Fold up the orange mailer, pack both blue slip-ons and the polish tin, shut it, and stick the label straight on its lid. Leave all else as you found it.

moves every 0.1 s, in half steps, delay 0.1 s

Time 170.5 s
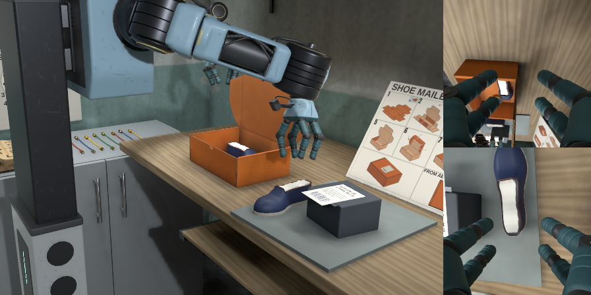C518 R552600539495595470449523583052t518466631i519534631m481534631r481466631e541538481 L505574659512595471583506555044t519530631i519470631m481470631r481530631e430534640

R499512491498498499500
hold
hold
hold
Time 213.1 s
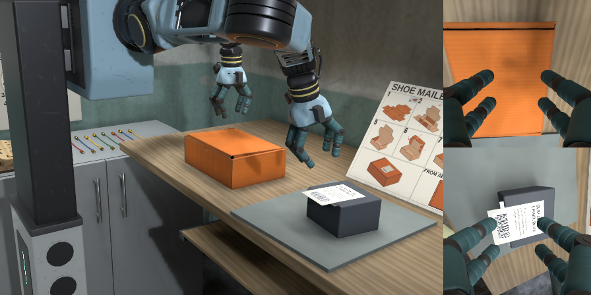C518 R557585500528595513590469532044t519470631i519530631m481530631r481470631e516505424 L511588606502600502585497553052t519534631i519466631m481466631r481534631e441534636

R492566487
R497552495 L502500501
R497532497
R496514499
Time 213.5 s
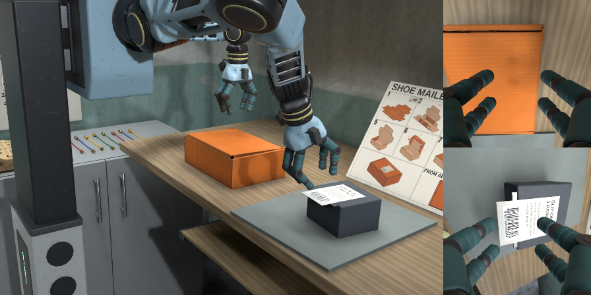C518 R555595494534593517584462540044t519470631i519530631m481530631r481470631e515503424 L515586609500600500585500553052t519534631i519466631m481466631r481534631e443533635

hold
hold
hold
hold
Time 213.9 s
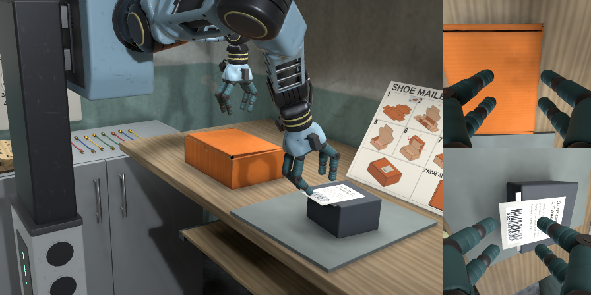C518 R555597494534593516584462540044t519470631i519530631m481530631r481470631e516505424 L515586609500600500585500553052t519534631i519466631m481466631r481534631e443533635

hold
R497498501 L497498503
R495498503 L496500505
hold
R495498503
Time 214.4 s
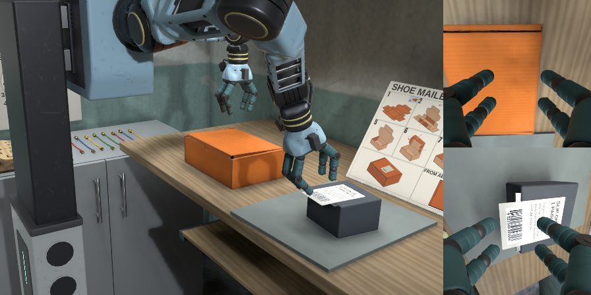C518 R555597494534593516584462540044t519470631i519530631m481530631r481470631e516505424 L515587610500600500585500553052t519534631i519466631m481466631r481534631e443533635

hold
R497498501
L496498501
hold
R501510498
R503526497
